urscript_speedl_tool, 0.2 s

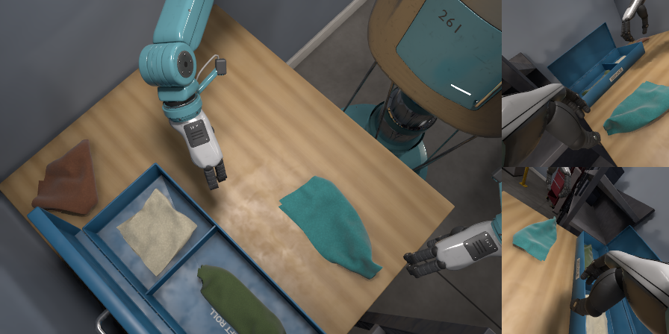R -70 771 242, 2 100 -5, 36 -5 -93, 42, tips 15 18 124, 21 76 125, 4 76 125. L 316 769 76, -25 97 1, 83 21 52, 41, tips 15 -19 124, 21 -75 125, 4 -75 125. Base. Camera 1773, 1 96 29, 100 -1 0

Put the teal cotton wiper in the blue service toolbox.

speedl(in_tool([0.074, 0.062, 0.017, 0.04, 0.02, -0.17]), a=5) # right
rq_move(140) # right
set_thumb([0.000, 0.000, 0.000]) # right
set_index([0.000, 0.000, 0.000]) # right
set_middle([0.000, 0.005, 0.000]) # right
speedl(in_tool([0.000, 0.000, 0.000, 0.00, 0.00, 0.00]), a=5) # left
rq_move(145) # left
set_thumb([0.000, 0.000, 0.000]) # left
set_index([0.000, 0.000, 0.000]) # left
set_middle([0.000, 0.000, 0.000]) # left
set_base([0.000, 0.000, 0.00])
